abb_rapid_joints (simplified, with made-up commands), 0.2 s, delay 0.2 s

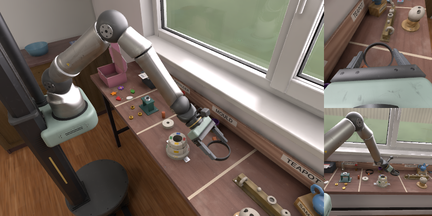R joints 47 48 -2 101 -135 27 -26, 448 -564 72, 25 -77 -59, -95 -31 0, 88. Torso joints 493. Base. Camera 19 -872 689, 40 66 -63, 83 -56 -5
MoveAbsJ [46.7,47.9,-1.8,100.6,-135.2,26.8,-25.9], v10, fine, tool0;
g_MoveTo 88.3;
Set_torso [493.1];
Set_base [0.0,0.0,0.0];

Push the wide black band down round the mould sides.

MoveAbsJ [44.0,35.5,-1.6,118.9,-131.5,33.2,-23.0], v400, fine, tool0;
g_MoveTo 78.4;
Set_base [0.0,-0.2,0.0];
